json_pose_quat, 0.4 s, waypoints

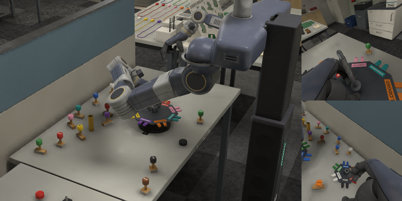R 441 -359 183, -8 22 -97, 94 33 -1, 42, tips 15 18 124, 24 75 125, 6 76 125, -10 40 66, -21 39 59. L 390 -73 88, -34 12 -93, 38 93 -2, 25, tips 14 -25 124, 24 -66 125, 5 -65 124, -10 -43 56, -22 -42 51. Base. Camera -366 1414 1005, 41 -78 -47, -89 -46 1
{"right": {"position": [0.441, -0.359, 0.183], "rotation": [0.100, -0.575, -0.809, -0.067], "gripper": 0.042, "thumb": [0.015, 0.018, 0.124], "index": [0.024, 0.075, 0.125], "middle": [0.006, 0.076, 0.125], "ring": [-0.010, 0.040, 0.066], "little": [-0.021, 0.039, 0.059]}, "left": {"position": [0.390, -0.073, 0.088], "rotation": [0.182, -0.191, -0.964, -0.024], "gripper": 0.025, "thumb": [0.014, -0.025, 0.124], "index": [0.024, -0.066, 0.125], "middle": [0.005, -0.065, 0.124], "ring": [-0.010, -0.043, 0.056], "little": [-0.022, -0.042, 0.051]}, "base": [0.000, 0.000, 0.000]}

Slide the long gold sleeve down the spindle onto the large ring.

{"right": {"position": [0.489, -0.344, 0.132], "rotation": [0.072, -0.741, -0.662, -0.080], "ring": [-0.010, 0.040, 0.065], "little": [-0.021, 0.039, 0.060]}, "left": {"position": [0.438, -0.066, 0.107], "rotation": [0.187, -0.137, -0.973, -0.018], "gripper": 0.038, "thumb": [0.014, -0.020, 0.124], "index": [0.024, -0.072, 0.125], "middle": [0.006, -0.073, 0.125], "ring": [-0.010, -0.040, 0.063], "little": [-0.022, -0.040, 0.057]}}
